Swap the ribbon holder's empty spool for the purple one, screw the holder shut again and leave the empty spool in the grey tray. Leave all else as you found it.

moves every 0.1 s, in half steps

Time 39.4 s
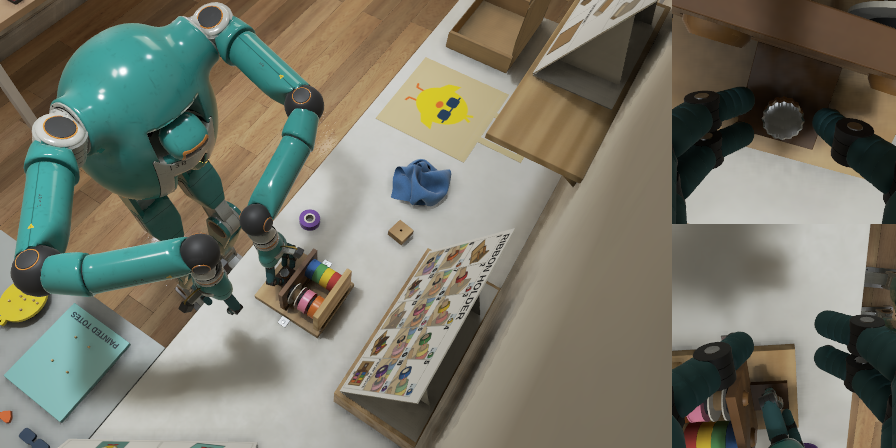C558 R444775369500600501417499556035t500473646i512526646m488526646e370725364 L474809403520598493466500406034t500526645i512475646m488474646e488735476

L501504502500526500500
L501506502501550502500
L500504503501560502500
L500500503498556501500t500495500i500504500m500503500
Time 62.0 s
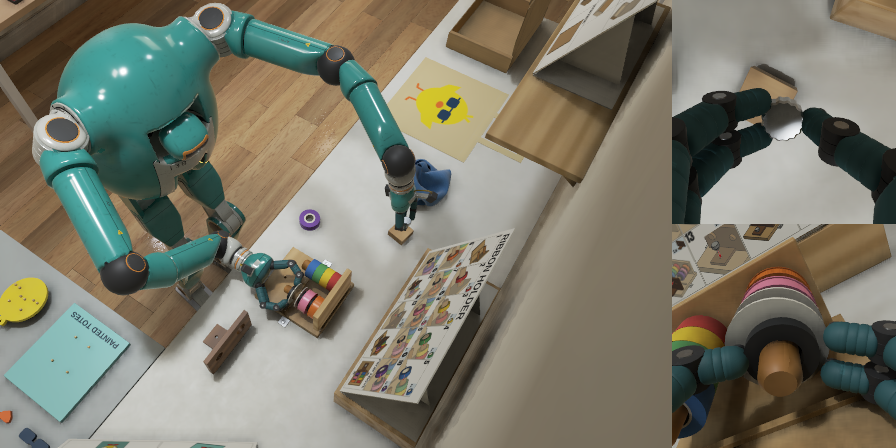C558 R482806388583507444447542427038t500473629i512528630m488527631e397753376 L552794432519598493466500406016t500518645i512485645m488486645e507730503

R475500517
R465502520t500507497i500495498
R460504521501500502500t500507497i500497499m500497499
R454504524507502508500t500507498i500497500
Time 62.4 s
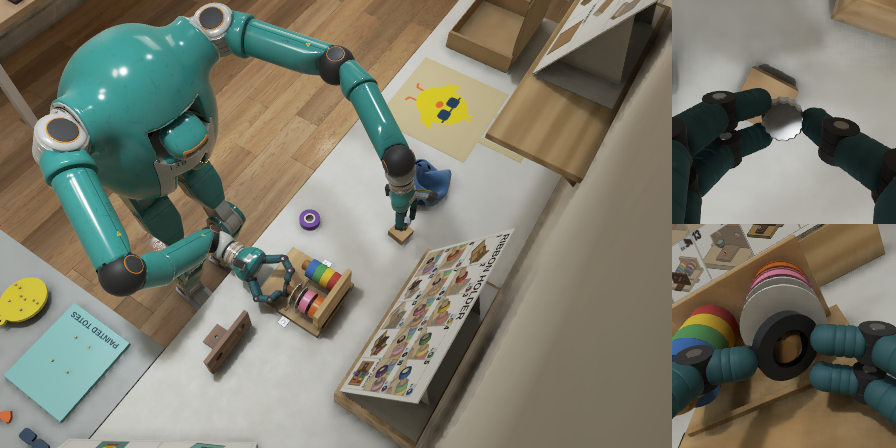C558 R476806392583508444447543427025t500479627i512521628m488521629e395754376 L552794432519598493466500406016t500518645i512485645m488486645e507730503

R454500527514504517500i500497500m500497499e491486489
R463500524525506529500t500503500i500497500m500497500e490466485
R470500521533506538500t500496502i500502502m500502502e487454482
R472498517537508542500t500499502i500500502m500500502
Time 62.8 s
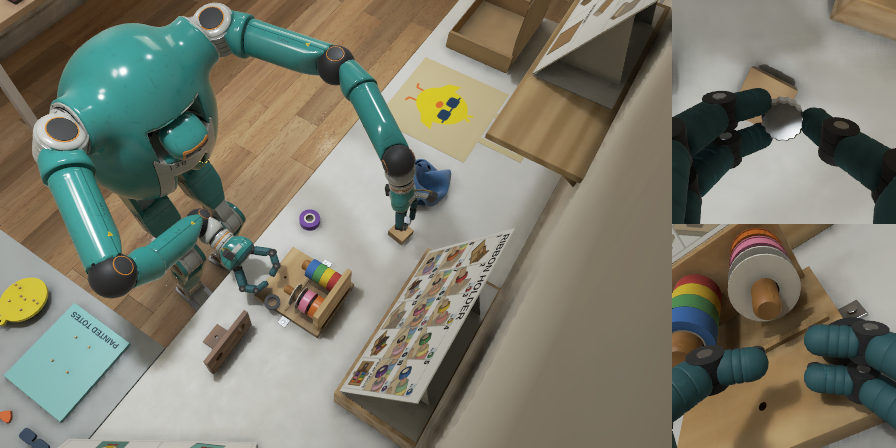C558 R467807397577533445436543436018t500483627i512518628m488518628e392748373 L552793432520598493466500406016t500518645i512485645m488486645e507729503

R473500515538508544500t500498502i500500502m500500502
R475498514538508541500t500501500
R473500515538508541500t500500501
R473500515538508544500
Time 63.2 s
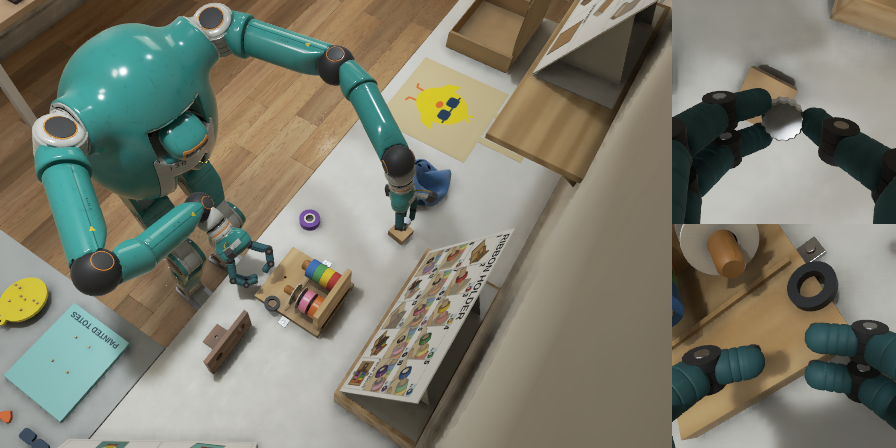C558 R460807401557569456420536452020t500481629i512519630m488518630e389737369 L552794432519598493466500406016t500518645i512485645m488486645e507730503

R473500515538508544500
R475502514538508544500
R475504514540508545500
R475504514538508544500
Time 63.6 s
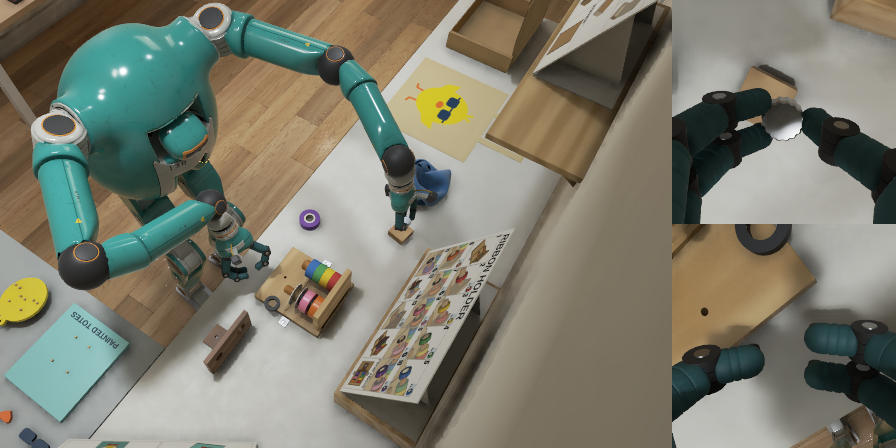C558 R454808404528593477408519465020t500481630i512519630m488518630e388728369 L552794432519598493466500406016t500518645i512485645m488486645e507730503

R475508514538508541500
R476522513533506535500
R482536510524504527500
R491546505513502515500
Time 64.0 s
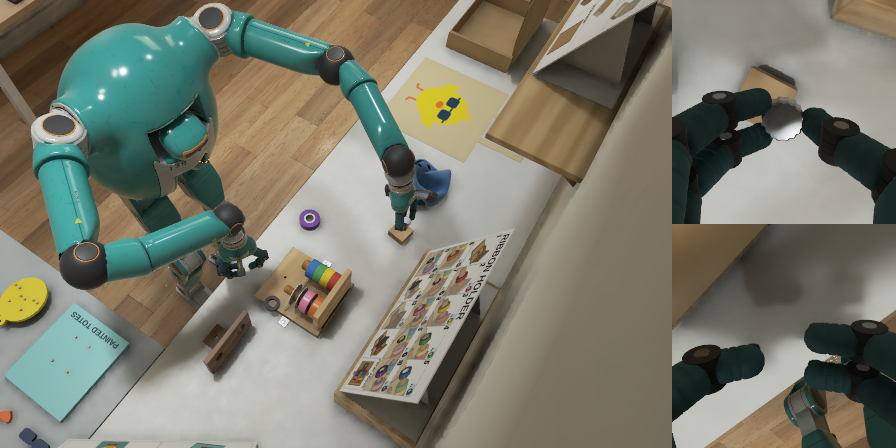C558 R449813408502600499404502471020t500481630i512519630m488518630e389730369 L552794432519598493466500406016t500518645i512485645m488486645e507730503

R497546500
R498540501
R498530501
R500516500
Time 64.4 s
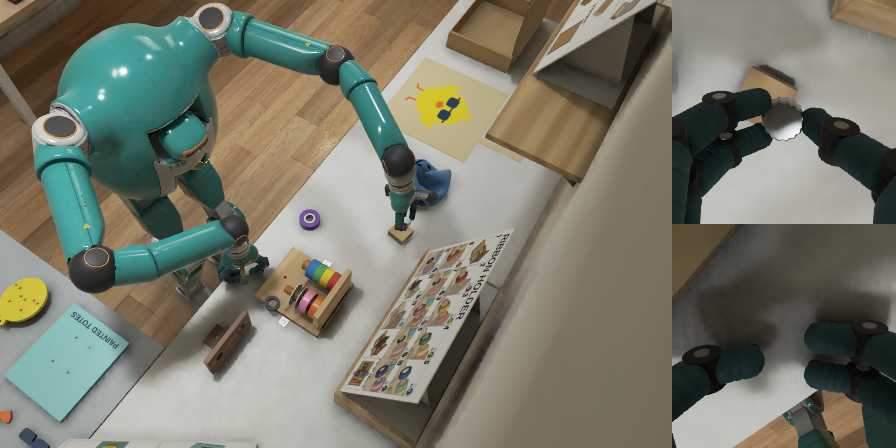C558 R448821408500600501404500472020t500481630i512519630m488518630e390735370 L552794432519598493466500406016t500518645i512485645m488486645e507730503

hold
R500502500
hold
hold
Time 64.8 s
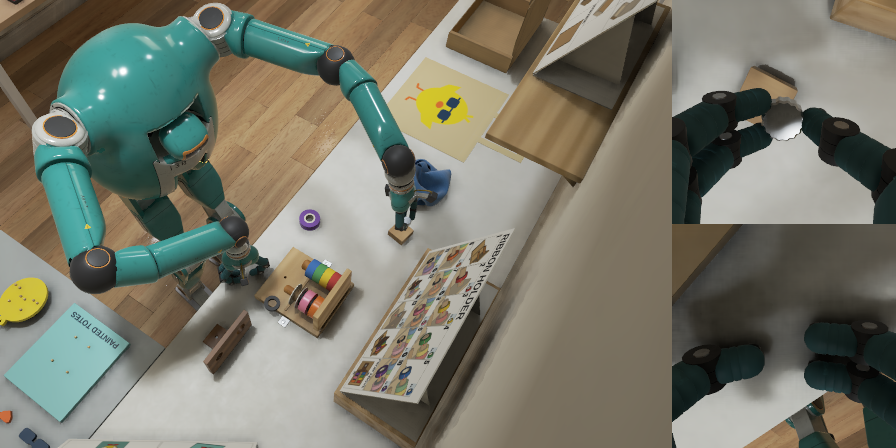C558 R449822408500600501404500472020t500481630i512519630m488518630e390736370 L552794432519598493466500406016t500518645i512485645m488486645e507730503

hold
R500480500500512500500t500491500i500509500m500509500
R502460499500526500500t500486501i500514501m500514501
R505452493500540500500
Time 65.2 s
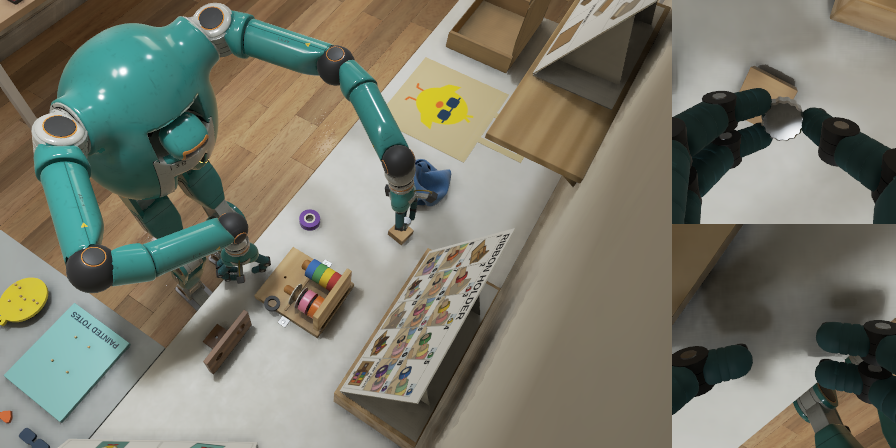C558 R449817408500600501401500485038t500472630i512527631m488527631e389734369 L552794432519598493466500406016t500518645i512485645m488486645e507730503

R508456488500548500500t500492501
R515464481500552500500e502476499
R520472477500554500500t500499500
R520478474501554502500
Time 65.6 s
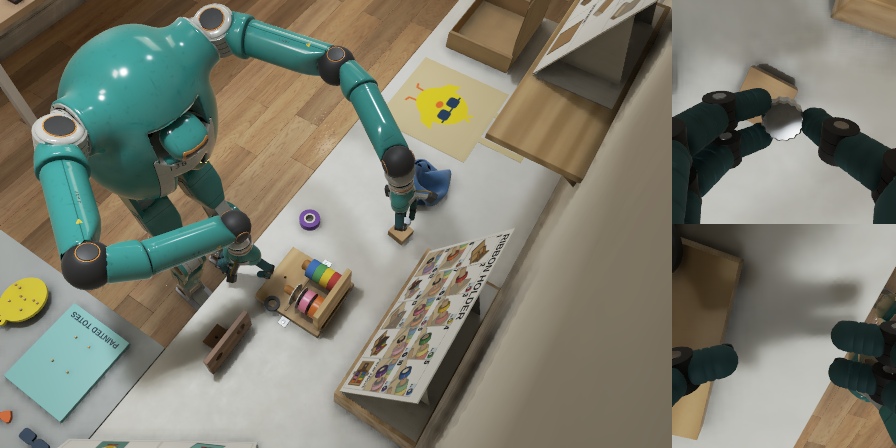C558 R452809403500600501403500525048t500467631i512532631m488532631e389729369 L552794432519598493466500406016t500518645i512485645m488486645e508730503

R523478472500554500500
R522482470498552501500
R523484472500552500500
R526488472500554500500
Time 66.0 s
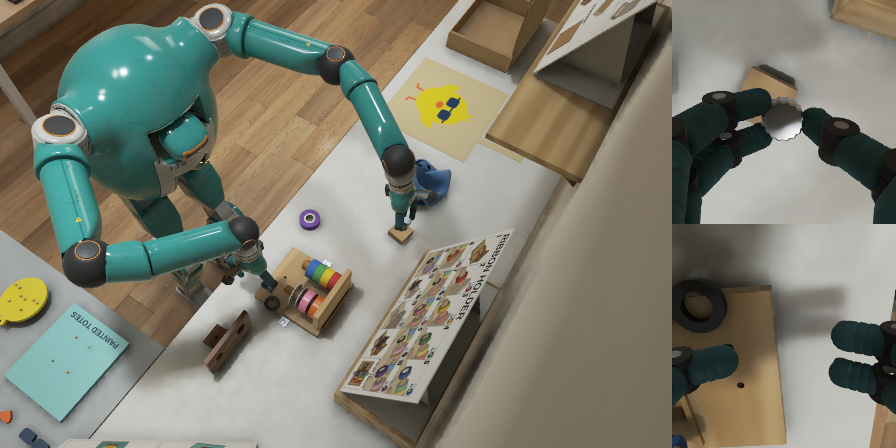C558 R457805397500600501421500561048t500467630i512532631m488532631e390728369 L552794432519598493466500406016t500518645i512485645m488486645e508730503

R528494468500554500500e514496507
R531498465500552500500e516498510
R532502464500550500500e519504510
R531506465500546500500
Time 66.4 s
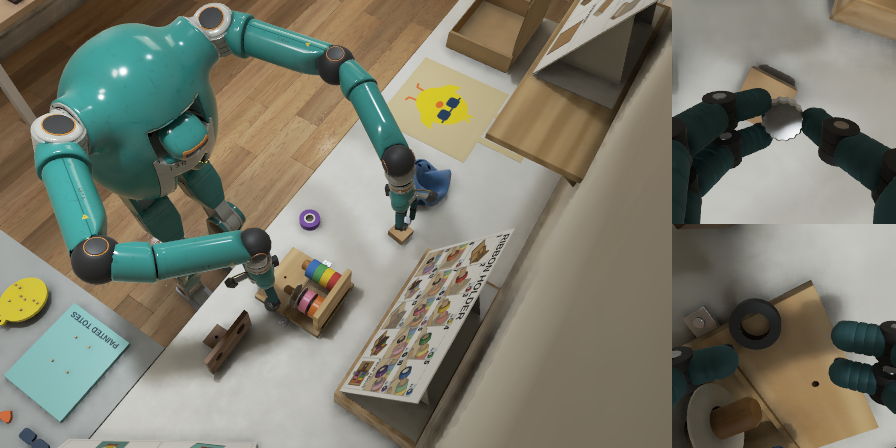C558 R464805390500600501451499587048t500467630i512532631m488532631e393728371 L552794432519598493466500406016t500518645i512485645m488486645e507729503

R526508472500538500500
R515502484499522498500
R505500496499508498500
hold
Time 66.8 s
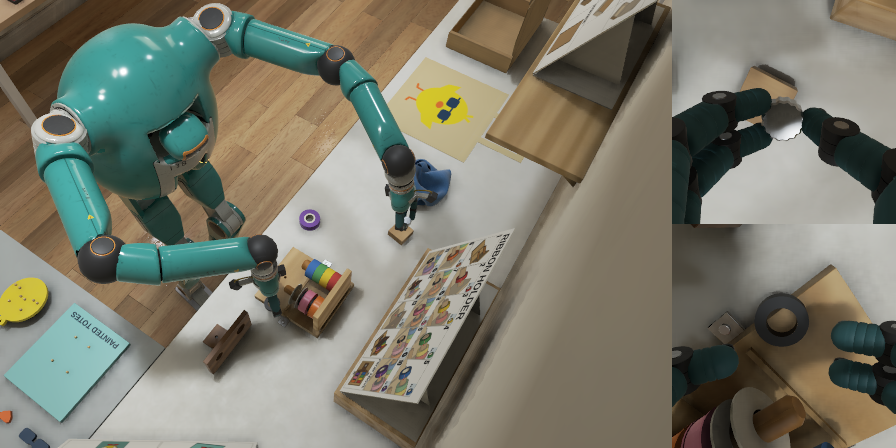C558 R467806387500600501464499593048t500467630i512532631m488532631e396729372 L552793432519598493466500406016t500518645i512485645m488486645e507730503

hold
R500520500498498501500
R503538500
R501544502
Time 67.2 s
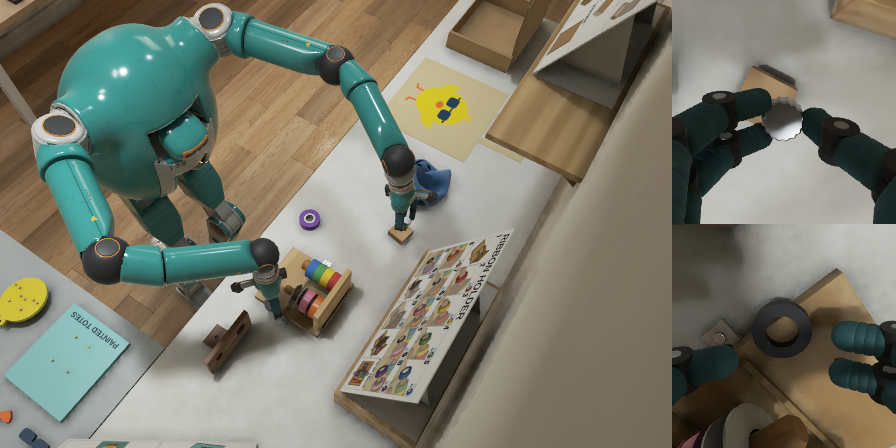C558 R467811387499600500463500593048t500467630i512532631m488532631e397732373 L552794432519598493466500406016t500518645i512485645m488486645e507730503

R501538502499498498500
R500534500
R499528498
R500516500
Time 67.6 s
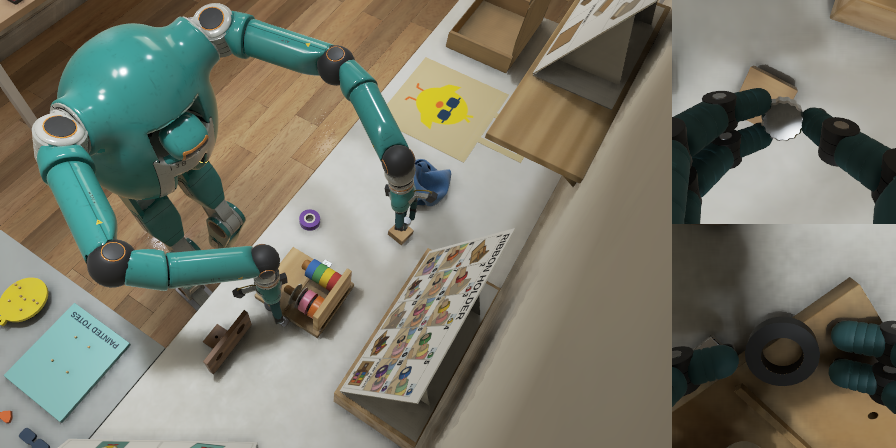C558 R467818387500600500462500593048t500467630i512532631m488532631e397736373 L552794432519598493466500406016t500518645i512485645m488486645e507730503

hold
Rt500504499i500496500m500496500
R500504500t500511499i500488500m500488500
Rt500511499m500488500
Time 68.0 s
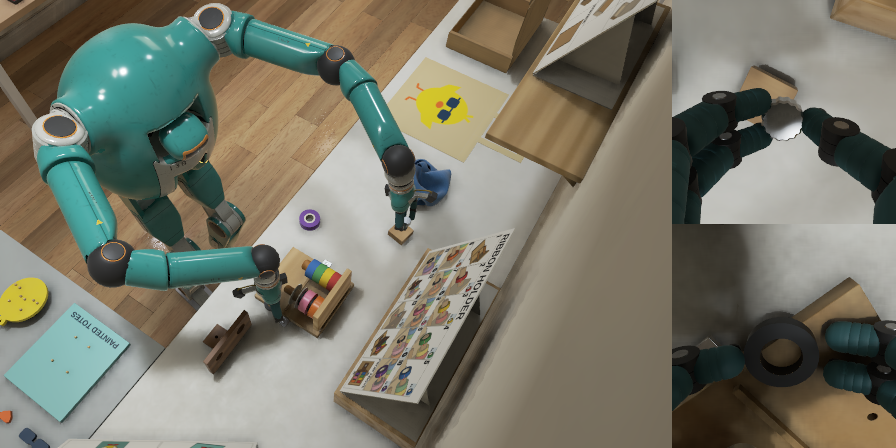C558 R467818387500600500462500593036t500473630i512526631m488526631e397736373 L552794432519598493466500406016t500518645i512485645m488486645e507730503

Ri500492500m500492500
Rt500501498i500501499m500501499
Rt500504497i500499498m500499498
Rt500507496i500496497m500497497
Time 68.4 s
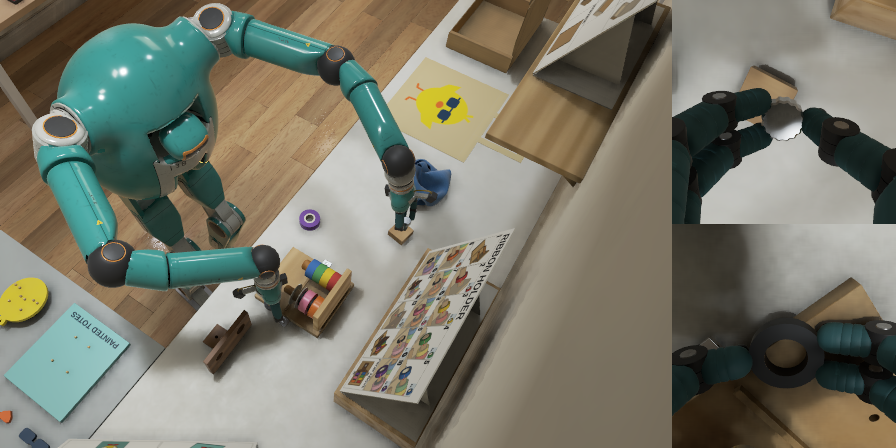C558 R467818387500600500462500593033t500475629i512525630m488525630e397737373 L552794432519598493466500406016t500518645i512485645m488486645e507730503

hold
Rt500507498i500494499m500494499
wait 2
R500488500
R497474503500494500500
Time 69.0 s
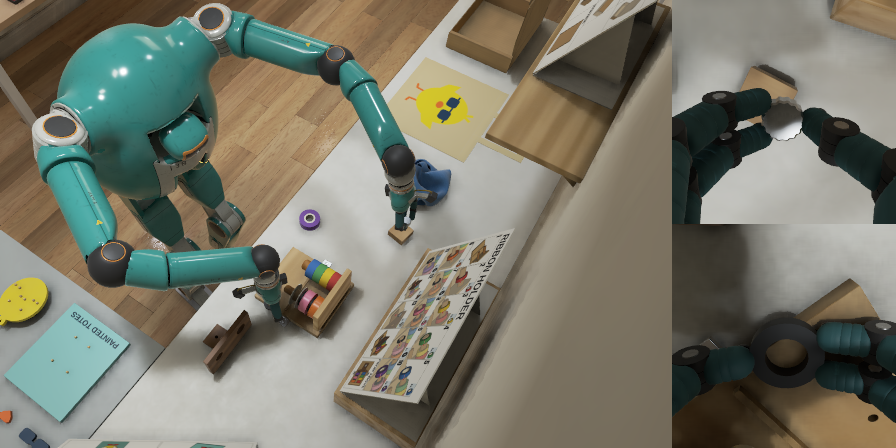C558 R467817387500600500462500593032t500476629i512525630m488524630e397736373 L552794432519598493466500406016t500518645i512485645m488486645e507730503

R488470513500478500500e490474495
R474478522500460500500e484476490
R470484526500448500500e479482489
R467494529500444503500
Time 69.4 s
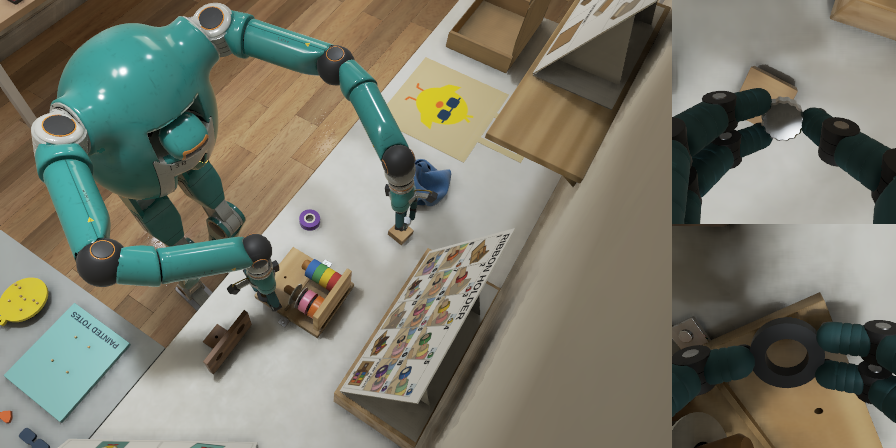C558 R463812391500600500439500579032t500476629i512525631m488524630e394732371 L552794432519598493466500406016t500518645i512485645m488486645e507730503

R471492528500444503500
R474496528501444502500
R477500528500442500500
R478502527500442500500
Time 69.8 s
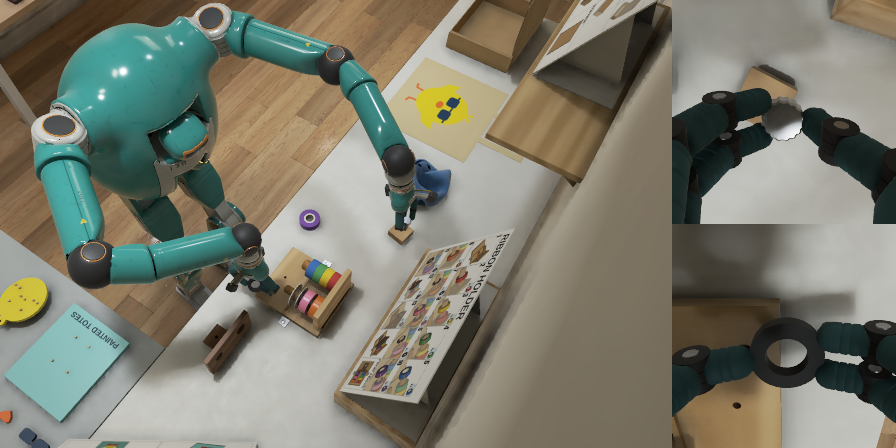C558 R457811397500600499411500546032t500476629i512525631m488524630e391730370 L552794432519598493466500406016t500518645i512485645m488486645e507730503

R478504527501444502500
R478504527501444502500e496494498
R480504528501444502500e499492498
R481504527500444500500
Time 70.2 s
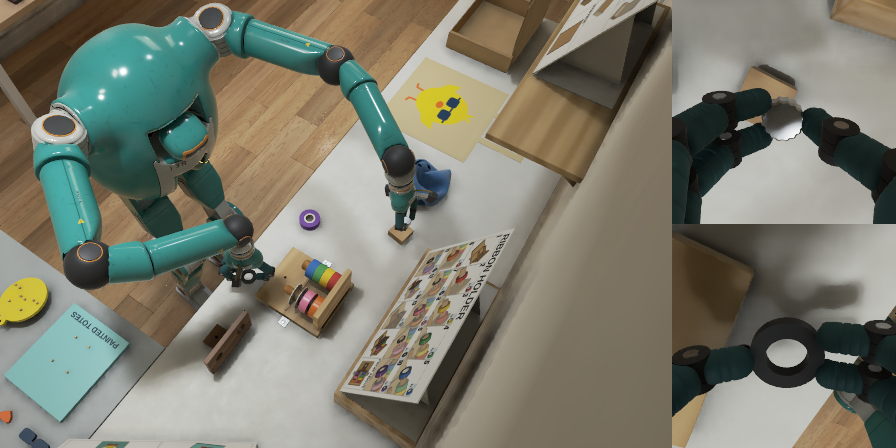C558 R452812403500600500400500504032t500476629i512525631m488524630e390730369 L552794432519598493466500406016t500518645i512485645m488486645e507730503

R481510524500448500500
R484516522500454500500
R489530515501472502500
R494540505501488502500
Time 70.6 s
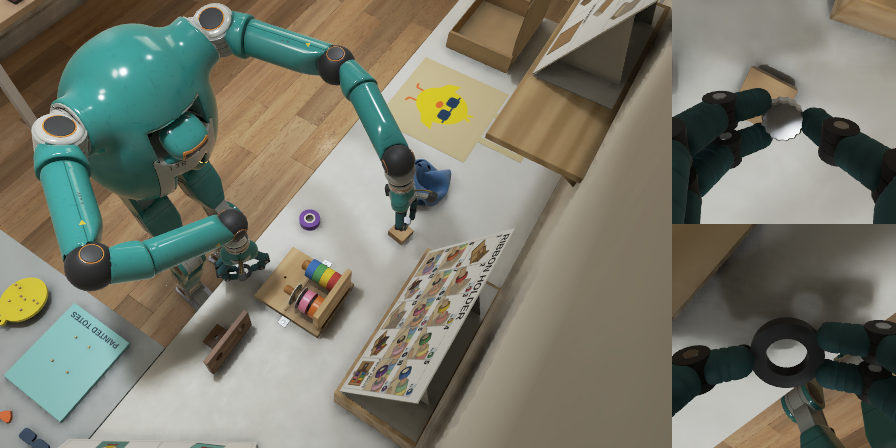C558 R448816408500600500404500472032t500476629i512525631m488524630e390732369 L552793432519598493466500406016t500518645i512485645m488486645e507730503

R498540501
R500530500
R500516500
hold
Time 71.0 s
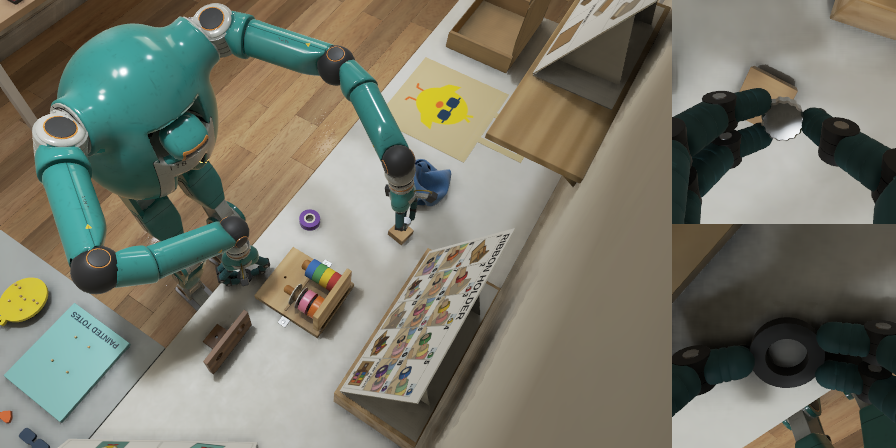C558 R448822408499600500404500470032t500476629i512525631m488524630e390736370 L552794432519598493466500406016t500518645i512485645m488486645e507730503

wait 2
Rt500503499i500497499m500497499
Rt500500501i500499500m500499500
Rt500498500i500502500m500502500
Rt500497500i500503500m500503500
Rt500496500i500504500m500504500
Rt500493501i500506500m500506500
Rt500495500i500507500m500507500
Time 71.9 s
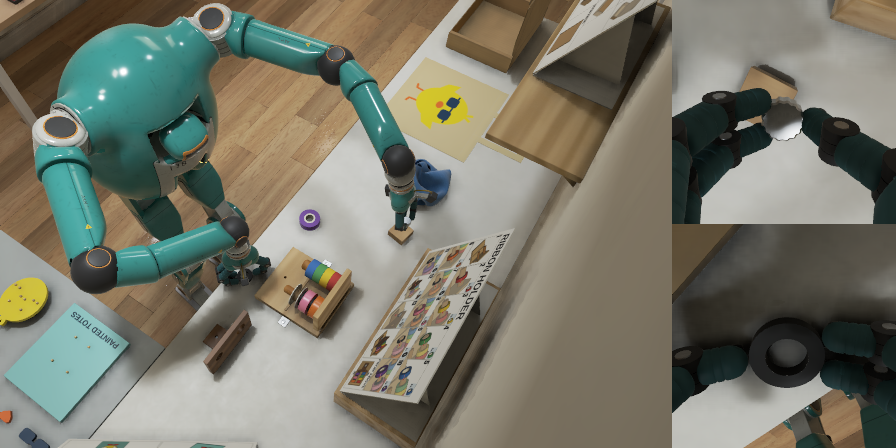C558 R448822408500600500404500471040t500471630i512528630m488528630e390736370 L552794432519598493466500406016t500518645i512485645m488486645e507730503

Rt500496501i500506500m500506500
Rt500498500i500503500
Ri500501500
Ri500499500m500500501
Rm500499500
R500494500
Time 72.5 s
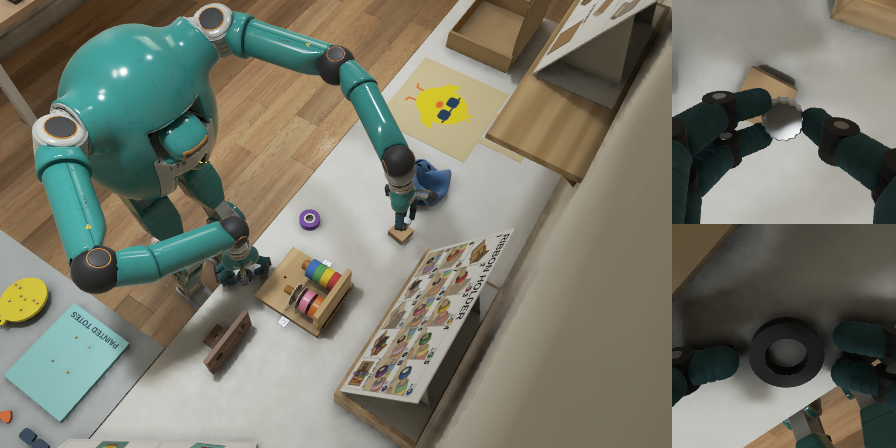C558 R448822408499600500404500471048t500467630i512533630m488533630e390736370 L552794432519598493466500406016t500518645i512485645m488486645e507730503

R500480500i500499500m500499500
R500468500493500492500t500497506i500508512m500508512
R498460501484498482500t500488514i500513515m500513515
R497456503476494473500t500479515i500519514m500519514
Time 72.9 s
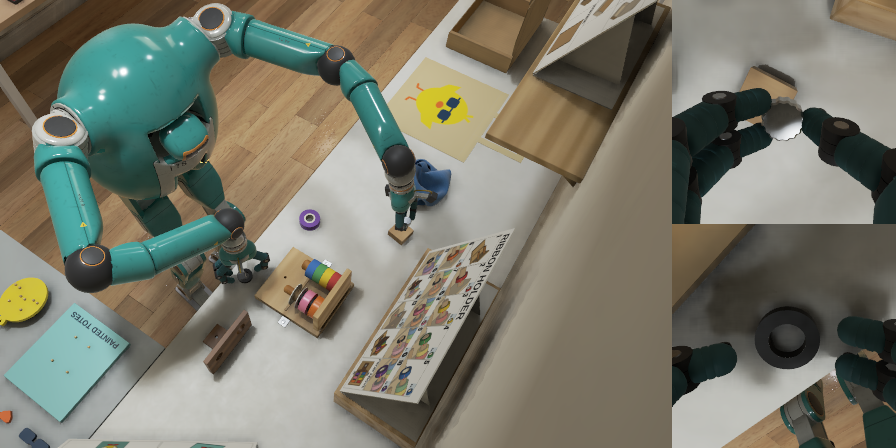C558 R448816408506600495405504470059t500464635i512540640m488540640e388732369 L552794432519598493466500406016t500518645i512485645m488486645e508730503

R497454503471494467500
R497458503471494467500e490474498
R497464503475494471500
R500474503483496480500
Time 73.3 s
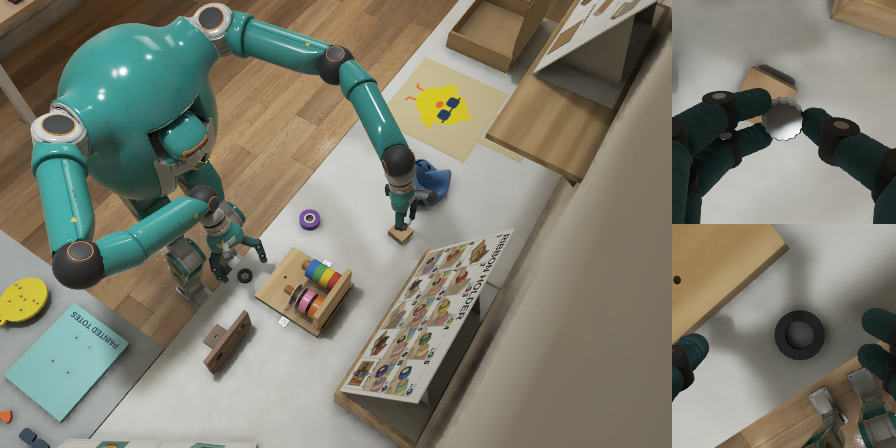C558 R448807408530592475409520463090t500446646i512553647m488553647e386726368 L552793432519598493466500406016t500518645i512485645m488486645e507729503

R498490501492498491500
hold
R500500500
hold
Rt500499500i500501500m500501500
Rt500494501i500506501m500506501
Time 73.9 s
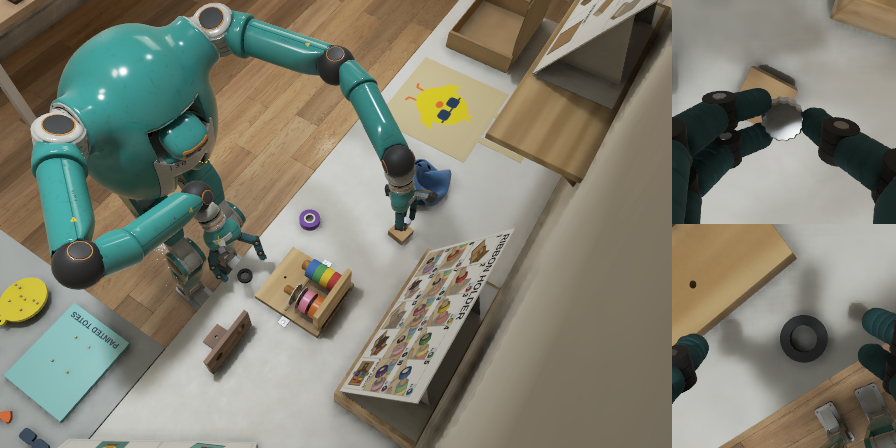C558 R448805408534590473410522461090t500446646i512553647m488553647e386726368 L552794432519598493466500406016t500518645i512485645m488486645e507730503

Rt500486501i500514501m500514501
Rt500482500i500515501m500518500
Rt500488500i500515499m500515499
Rt500491499
